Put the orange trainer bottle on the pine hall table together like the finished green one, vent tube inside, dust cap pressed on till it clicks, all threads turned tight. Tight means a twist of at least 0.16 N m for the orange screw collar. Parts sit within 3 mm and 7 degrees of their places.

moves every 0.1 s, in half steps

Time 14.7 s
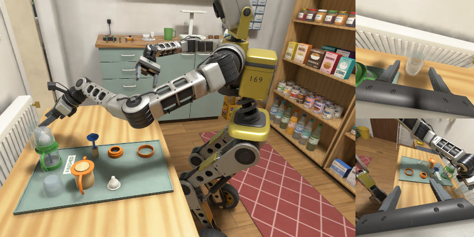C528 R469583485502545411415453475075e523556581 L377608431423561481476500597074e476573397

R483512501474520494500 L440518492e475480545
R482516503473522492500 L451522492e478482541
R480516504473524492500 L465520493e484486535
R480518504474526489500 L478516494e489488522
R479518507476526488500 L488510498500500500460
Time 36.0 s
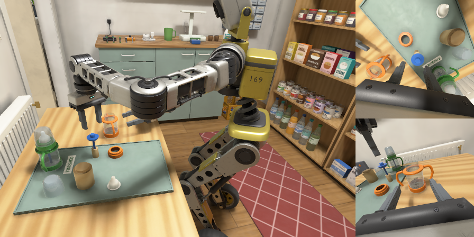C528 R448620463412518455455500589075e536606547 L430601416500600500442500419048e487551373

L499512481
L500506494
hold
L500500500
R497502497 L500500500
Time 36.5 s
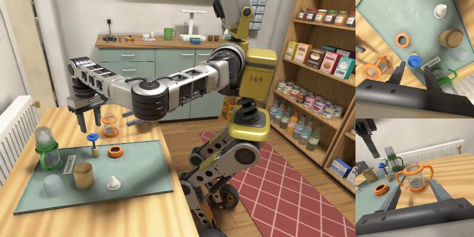C528 R448620463412518455455500589075e536606547 L430602414500600500442500419048e488551371

R481504491500498500500 L498510501e500498500
R463508483500496500500 L499522503e500498500
R449510476500496500500 L499528503
R445512473500496500500 L500528500500498500500
R453510474 L500524500
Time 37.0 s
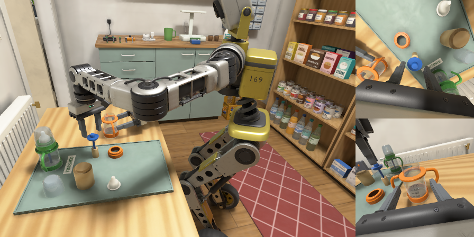C528 R436622457414518452452500588075e530604539 L430608415500600500442500418048e488552372

R462508481 L500516500
R475504487 L498510501
R486504493 L500508500
R494502496
hold
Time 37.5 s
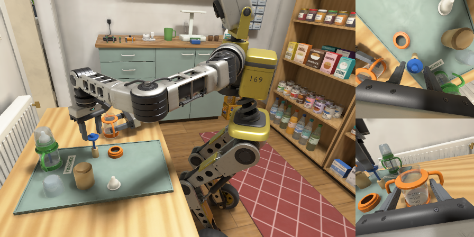C528 R431623454414518452452500588075e528602532 L430610415500600500442500418048e488552372

L500500500
R500500500500500500467 L500500500500500500460
L500500500500500500460
L500500500500500500469
hold
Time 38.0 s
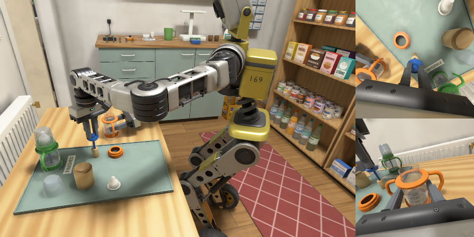C528 R431623454414518452452500588056e528602532 L430610415500600500442500418017e488552372

L500496500
L500480500
L500460500
L501444502
L500440506
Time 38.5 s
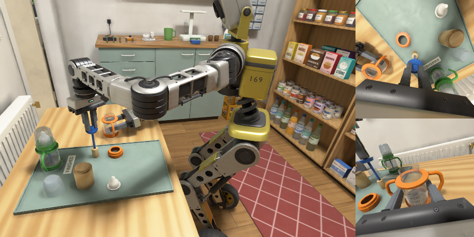C528 R431623454414518452452500588056e528602532 L430601415499600500442500418017e488551372

L501440528499498498500
L504444552499492498500
L506452571500480500500
L508458581500472500500
L508462588500470500500
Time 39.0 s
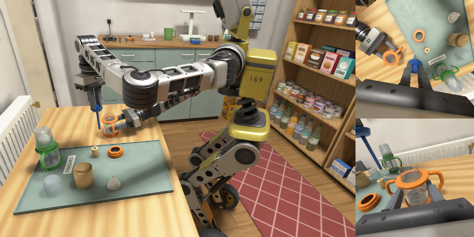C528 R431623454414518452452500588056e528602532 L431587432500600500456500410017e481548379

L507464590500470500500
L507470586500468500500
L507482579500468500500e468488554
L506508567500480500500e478496541
L504534552500492500500
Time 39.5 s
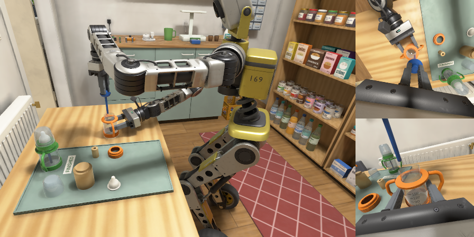C528 R431623454414518452452500588056e528602532 L433584453500600499479499402017e472545394

L501556530
L500566511
L500570500
L501568497
L500556500
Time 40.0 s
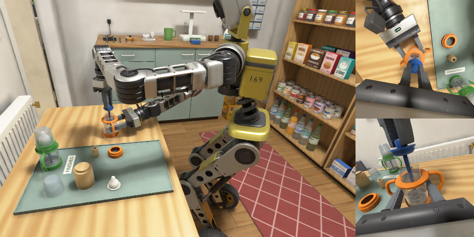C528 R431623454414518452452500588056e528602532 L433602456500600499480499402017e472552395

L500542500
L500522500
hold
hold
L500500500
L500504500
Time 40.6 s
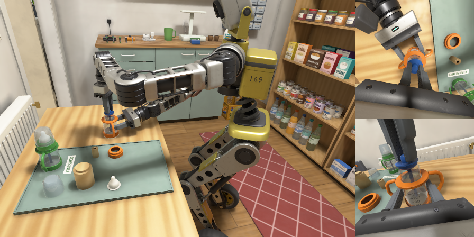C528 R431623454414518452452500588056e528602532 L433606456500600500480500402017e472555395

L497508499
L497512499
L498512501
L498512501
hold
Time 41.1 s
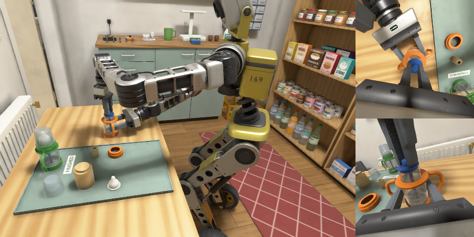C528 R431623454414518452452500588056e528602532 L433608456500600499480499402017e472555396

hold
hold
L500502500500498500530
hold
hold
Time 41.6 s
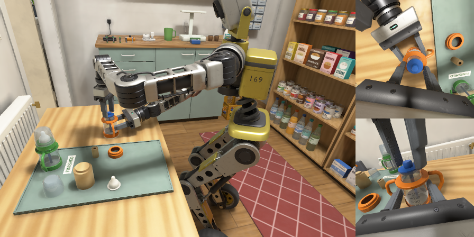C528 R431623454414518452452500588059e528602532 L433609456500600499480500402047e472556395

hold
hold
L503484492
L507466480501500502509
L514464451501492502500
L524476423500482500500
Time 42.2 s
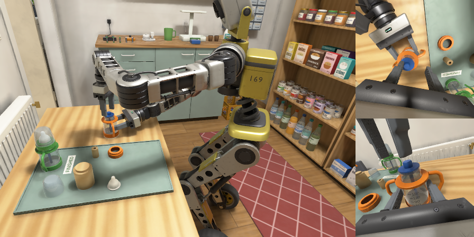C528 R431623454414518452452500588059e528602532 L435604450499600500483500402056e474554390

L531492407501476497500
L531504403501476497500
L529510404500476500500
L531512403500478500500
L531512403499478498500
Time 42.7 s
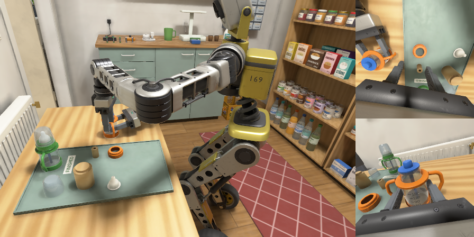C528 R431623454414518452452500588059e528602532 L444605421500600500507500400056e491552369

L531512403499478498500
L530512405500478500500
L532512405500478500500
L531514403500478500500
L529518404498476501500
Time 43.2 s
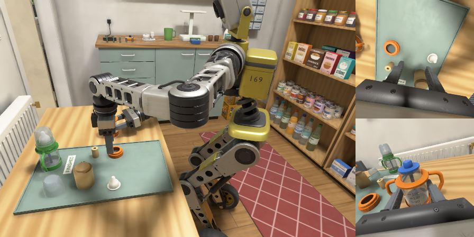C528 R431623454414518452452500588059e528602532 L452608394500600500528501404056e511546356

L528524411499476498500
L526532420499482498500
L518536443500490500500
L511536469
L504524488
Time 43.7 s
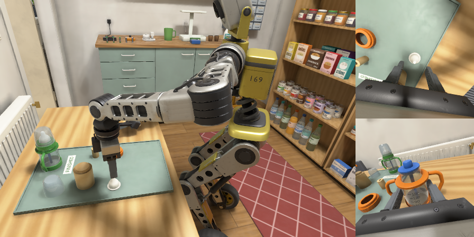C528 R431623454414518452452500588059e528602532 L457617379500600501539500408056e521542353

L501508497498500501500
L500500500
hold
hold
L499514503
L498532505
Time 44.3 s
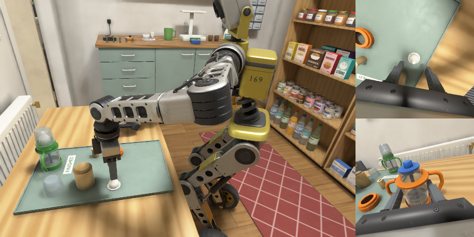C528 R431623454414518452452500588059e528602532 L457618379500600500539500408056e521542353

L497546503
L498552501
L500546500
L500534500
L501522502
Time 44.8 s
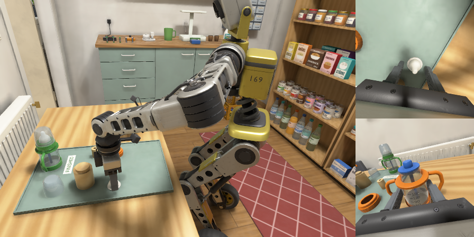C528 R431623454414518452452500588059e528602532 L457630379500600500539500408056e517544354

L500514500
L500506500
L500502500
hold
L500500500500500500462
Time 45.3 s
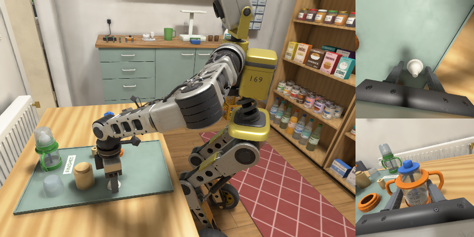C528 R431623454414518452452500588059e528602532 L457632379500600500539500408056e516545354

hold
hold
hold
L500498500
L497482508
L493462520
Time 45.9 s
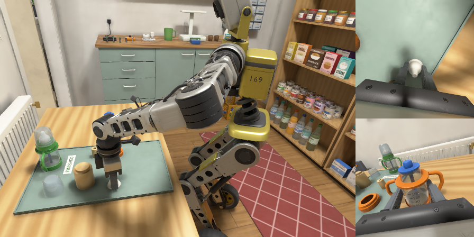C528 R431623454414518452452500588059e528602532 L457631380500600500539500408032e516545354

L486450545500492500500
L478450572500484500500
L471456588499480498500
L471460592499480498500
L472462594500480500500e439518530
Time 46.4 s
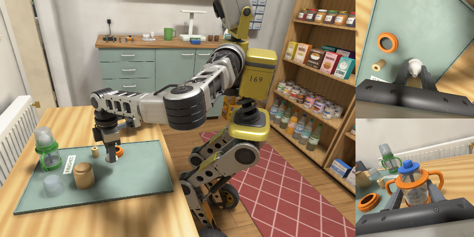C528 R431623454414518452452500588059e528602532 L451618399500600500551499414032e507549358

L472462594500480500500e436512535
L469462593500482500500
L469464593502482499500
L472464594502482499500
L472464594501482502500
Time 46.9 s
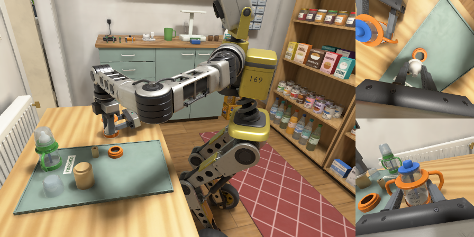C528 R431623454414518452452500588059e528602532 L443608425501600500566500425032e489552370

L470466595501480502500
L470466595500480500500
L472474594500480500500
L472486589500480500500
L479504565501486502500
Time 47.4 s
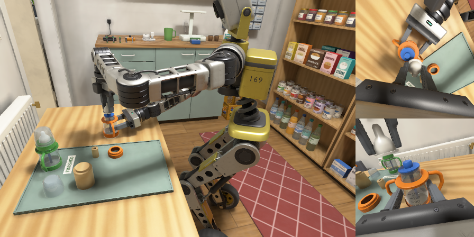C528 R431623454414518452452500588059e528602532 L435600451501600500579499439032e474552391

L489520537
L495520515
hold
L500502500
hold
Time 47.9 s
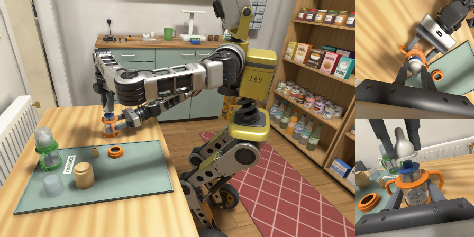C528 R431623454414518452452500588059e528602532 L433604456500600500581500441032e472554395

hold
L500504500
L500508500
L502510499
L502510499
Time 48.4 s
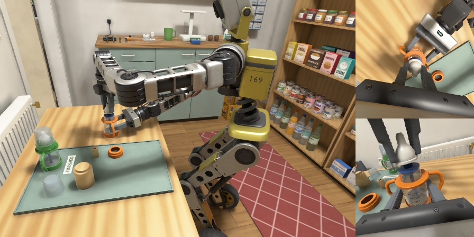C528 R431623454414518452452500588059e528602532 L433605456500600500580501441032e472554395

L500512500
L500512500
L500512500
L500510500
hold
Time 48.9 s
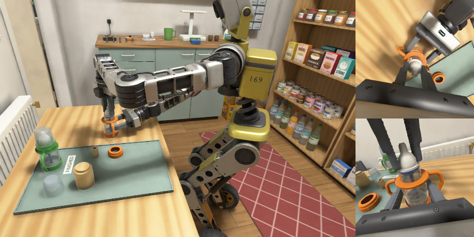C528 R431623454414518452452500588059e528602532 L433608456500600500581500441032e472556395

hold
L500502500499500498524
hold
hold
hold
L500492500
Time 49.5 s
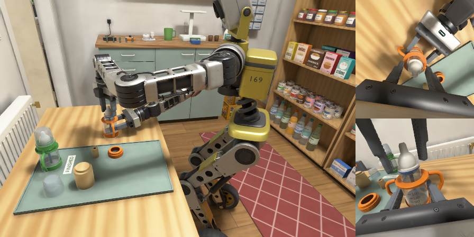C528 R431623454414518452452500588059e528602532 L433608456501600500581499441056e472556395

L501470497
L503450490501500502522
L510438472500496500500
L519444451500488500500
L526474433500478500500e533484439
